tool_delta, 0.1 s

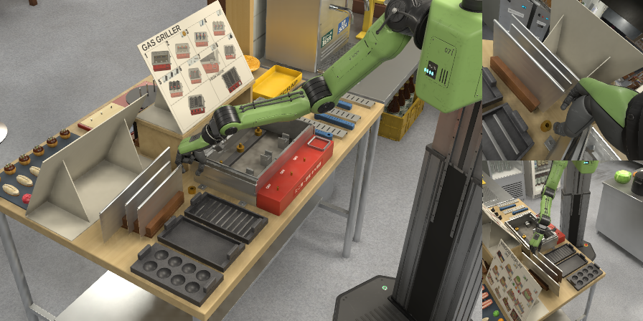R -153 1104 1423, -4 100 3, -98 -5 19, 17, tips 15 25 124, 15 70 125, 6 43 73, -10 40 65. Base. Camera 2008, 0 60 80, 100 0 0

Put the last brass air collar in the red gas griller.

R502498533497502495506t500496500i500503501m499500501r500500502 B500500500
